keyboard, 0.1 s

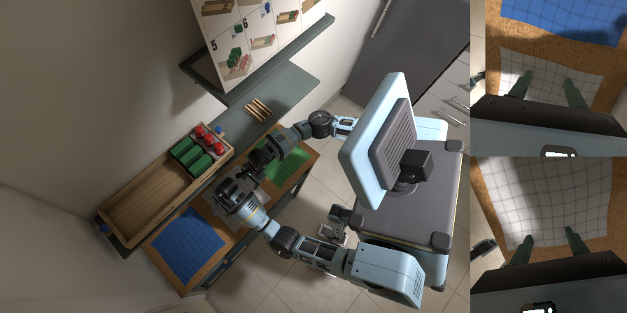R 23 1207 453, -15 98 -14, -70 -1 71, 64. L -106 1207 325, -15 98 -14, -71 0 71, 64. Base. Camera 1978, -4 90 44, 100 4 0

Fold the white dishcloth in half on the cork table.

R> f4 w1 L> a1 f3 w1
